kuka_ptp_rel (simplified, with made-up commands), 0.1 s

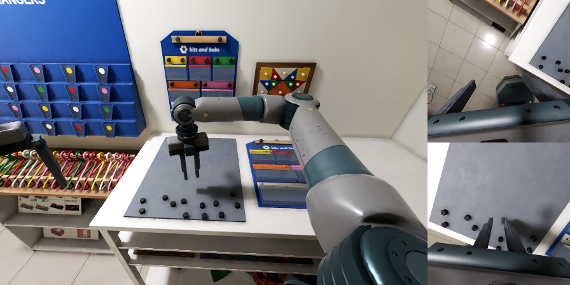R joints 95 48 -91 111 -87 92 83, 566 -256 887, 0 -1 -100, -35 -94 0, 32. L joints 107 33 -90 96 105 -98 65, 608 156 1018, 0 0 -100, 0 -100 0, 128. Torso joints 597. Base. Head -35 33. Camera 129 -52 1342, 68 -48 -55, -57 -82 0

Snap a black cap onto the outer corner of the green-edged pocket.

R: PTP_REL {A1 -0.22, A2 -4.05, A3 0.08, A4 -2.49, A5 -0.02, A6 0.10, A7 4.95}
